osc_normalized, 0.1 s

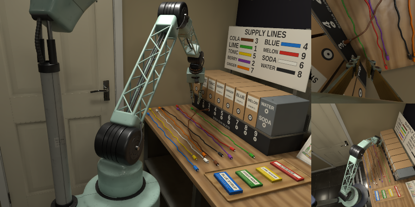R 726 -696 108, 27 -23 -94, 53 85 -6, 25. Base. Camera -791 156 638, 89 -32 -32, -33 -94 2

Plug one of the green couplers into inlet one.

[0.043, 0.001, -0.008, -0.010, -0.005, 0.116, 0.72, 0.000, 0.000, 0.000]
